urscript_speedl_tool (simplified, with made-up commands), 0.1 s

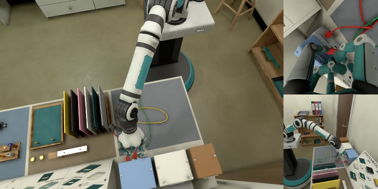R -64 823 82, 6 86 -51, 99 0 13, 39, tips 0 -22 146, 26 -8 108, 20 28 146, -15 20 147, 20 7 93. Base. Camera 927, -3 91 40, 100 4 0

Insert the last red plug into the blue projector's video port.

speedl(in_tool([0.000, 0.000, 0.000, 0.00, 0.00, 0.00]), a=5)
rq_move(192)
set_thumb([0.000, 0.000, 0.000])
set_index([0.000, 0.000, 0.000])
set_middle([0.000, 0.000, 0.000])
set_ring([0.000, 0.000, 0.000])
set_little([0.000, 0.000, 0.000])
set_base([0.000, 0.000, 0.00])
